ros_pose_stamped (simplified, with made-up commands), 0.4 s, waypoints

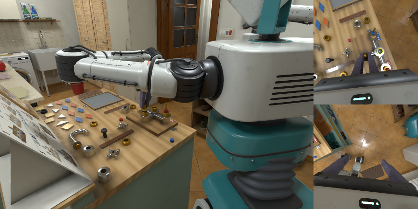R 384 -216 260, 0 0 -100, 0 -100 0, 128. L 417 311 116, 35 14 -93, 37 -93 0, 17. Base. Camera -369 389 481, 89 -16 -42, -18 -98 -2
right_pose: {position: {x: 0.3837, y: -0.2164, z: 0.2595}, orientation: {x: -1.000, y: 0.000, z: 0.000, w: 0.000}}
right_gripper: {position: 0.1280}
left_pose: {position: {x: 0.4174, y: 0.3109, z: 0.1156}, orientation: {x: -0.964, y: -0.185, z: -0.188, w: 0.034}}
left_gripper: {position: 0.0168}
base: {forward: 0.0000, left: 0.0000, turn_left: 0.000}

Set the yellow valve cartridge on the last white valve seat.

right_pose: {position: {x: 0.3836, y: -0.2163, z: 0.2596}, orientation: {x: -1.000, y: 0.000, z: 0.000, w: 0.000}}
left_pose: {position: {x: 0.4174, y: 0.3109, z: 0.1076}, orientation: {x: -0.964, y: -0.185, z: -0.188, w: 0.034}}
left_gripper: {position: 0.0097}
base: {forward: 0.0000, left: 0.0001, turn_left: 0.000}
